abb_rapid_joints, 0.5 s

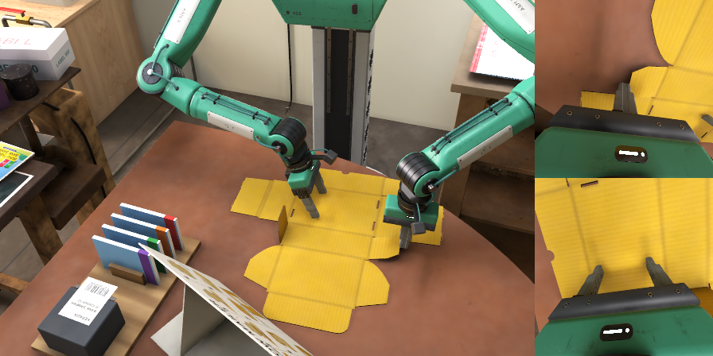R joints 48 21 -87 98 54 -63 -14, 446 50 17, 0 34 -94, 100 1 0, 79. L joints 56 48 -87 95 66 -68 51, 542 275 27, 1 -4 -100, 2 -100 4, 0. Torso joints 705. Base. Camera 1429 282 1011, -70 -26 -67, -29 96 -7
T_ROB_R: MoveAbsJ [48.0,21.3,-87.1,97.5,54.3,-63.4,-14.4], vmax, fine, tool0;
T_ROB_R: g_MoveTo 79.2;
T_ROB_L: MoveAbsJ [56.4,48.5,-87.3,94.9,66.1,-67.7,51.0], vmax, fine, tool0;
T_ROB_L: g_MoveTo 0.0;
Set_torso [705.0];
Set_base [0.0,0.0,0.0];

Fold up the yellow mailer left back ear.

T_ROB_R: MoveAbsJ [47.4,21.0,-87.5,96.1,54.2,-62.4,-15.4], vmax, fine, tool0;
T_ROB_R: g_MoveTo 80.1;
T_ROB_L: MoveAbsJ [55.3,52.3,-82.9,97.0,80.0,-59.0,42.0], vmax, fine, tool0;
Set_torso [703.7];
